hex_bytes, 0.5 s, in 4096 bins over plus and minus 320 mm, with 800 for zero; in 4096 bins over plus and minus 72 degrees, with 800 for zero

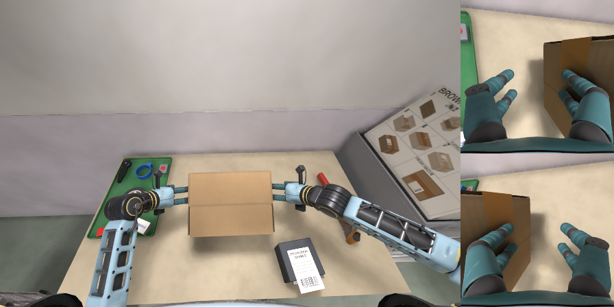R 181 576 314, -39 73 56, 92 30 25, 70, tips 18 -43 131, 19 43 131, -19 43 131, -19 -42 131. L -185 576 301, 36 73 58, 93 -30 -20, 70, tips 19 44 131, 19 -43 131, -19 -43 131, -19 44 131. Base. Head 0 50. Camera 731, 0 76 65, 100 0 0

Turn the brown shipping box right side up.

6967E67BC7FE5309264588008008008008008008008008008007F87FC69181A7B780A5286D943D8008008008008008008008008008007FA803800800800800800
